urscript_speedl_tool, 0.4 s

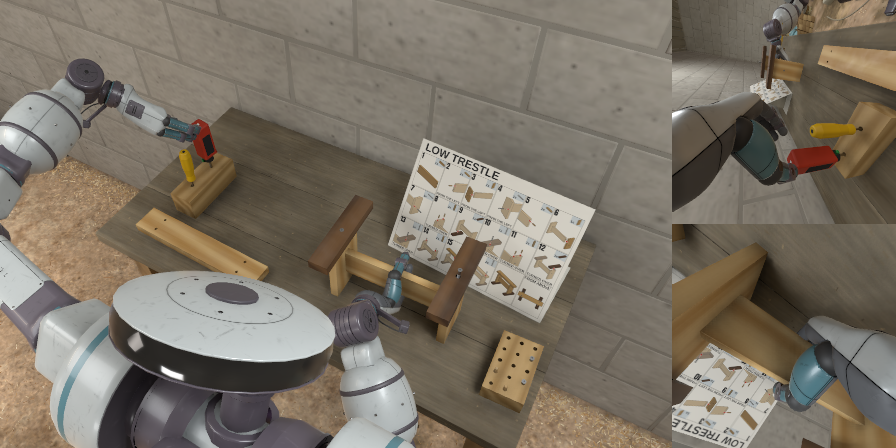R 112 1123 807, 44 -17 88, 7 99 15, 24, tips 22 29 150, 30 81 151, 6 66 151. L -439 966 1146, 47 71 53, -76 1 65, 57, tips 21 -19 153, 29 -96 154, 6 -97 154. Base. Camera 1222, -3 77 64, 100 4 0

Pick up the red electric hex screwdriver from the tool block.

speedl(in_tool([0.000, 0.000, 0.000, 0.00, 0.00, 0.00]), a=5) # right
rq_move(235) # right
set_thumb([0.000, 0.000, 0.000]) # right
set_index([0.000, 0.000, 0.000]) # right
set_middle([0.000, 0.000, 0.000]) # right
speedl(in_tool([0.008, 0.002, 0.034, 0.00, 0.00, 0.00]), a=5) # left
rq_move(133) # left
set_thumb([0.000, 0.000, 0.000]) # left
set_index([0.000, 0.000, 0.000]) # left
set_middle([0.000, 0.000, 0.000]) # left
set_base([0.000, 0.000, 0.000])
